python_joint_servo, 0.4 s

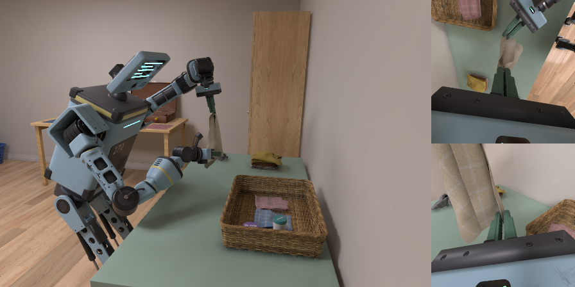R joints 66 19 -47 109 -142 40 -4, 563 54 201, 58 79 -18, 81 -55 21, 6. L joints 147 18 -90 78 106 -104 147, 528 94 404, 19 8 -98, -98 7 -19, 2. Torso joints 423. Base. Camera 821 -1345 622, -18 95 -25, 98 19 1
right.servo_j([1.145, 0.336, -0.815, 1.905, -2.475, 0.695, -0.068])
right.gripper.move(0.006)
left.servo_j([2.569, 0.318, -1.572, 1.356, 1.852, -1.822, 2.561])
left.gripper.move(0.002)
torso.move(0.423)
base.move(0.000, 0.000, 0.000)

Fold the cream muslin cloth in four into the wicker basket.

right.servo_j([1.146, 0.328, -0.816, 1.900, -2.478, 0.702, -0.063])
right.gripper.move(0.000)
left.gripper.move(0.000)
